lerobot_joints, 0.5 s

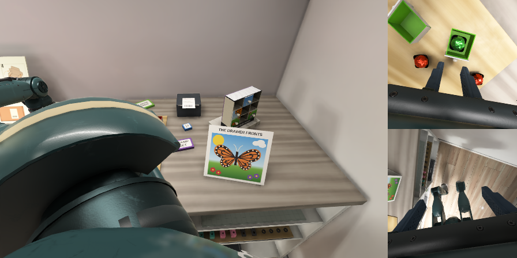R joints 127 31 -97 97 -57 98 -113, 403 -106 351, 0 0 -100, 0 -100 0, 110. L joints 82 142 -105 80 103 -78 -158, -74 682 73, 0 -10 -99, -100 4 0, 34. Torso joints 367. Base. Head 57 40. Camera 76 71 504, 42 64 -65, 84 -55 0
{"right_j1.pos": 126.8, "right_j2.pos": 31.0, "right_j3.pos": -96.7, "right_j4.pos": 97.5, "right_j5.pos": -57.2, "right_j6.pos": 98.2, "right_j7.pos": -112.8, "right_grip.pos": 100, "left_j1.pos": 82.1, "left_j2.pos": 141.7, "left_j3.pos": -104.6, "left_j4.pos": 79.6, "left_j5.pos": 102.6, "left_j6.pos": -77.6, "left_j7.pos": -157.6, "left_grip.pos": 31, "t1.pos": 366.5, "forward.pos": 0.0, "left.pos": 0.0, "turn_left.pos": 0.0, "pan.pos": 56.6, "tilt.pos": 40.4}

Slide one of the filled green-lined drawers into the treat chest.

{"right_j1.pos": 126.8, "right_j2.pos": 30.9, "right_j3.pos": -96.7, "right_j4.pos": 97.5, "right_j5.pos": -57.2, "right_j6.pos": 98.3, "right_j7.pos": -112.8, "right_grip.pos": 100, "left_j1.pos": 83.4, "left_j2.pos": 141.6, "left_j3.pos": -106.3, "left_j4.pos": 78.7, "left_j5.pos": 102.1, "left_j6.pos": -76.8, "left_j7.pos": -159.5, "left_grip.pos": 16, "t1.pos": 366.5, "forward.pos": -0.2, "left.pos": 0.1, "turn_left.pos": 0.0, "pan.pos": 56.6, "tilt.pos": 40.4}
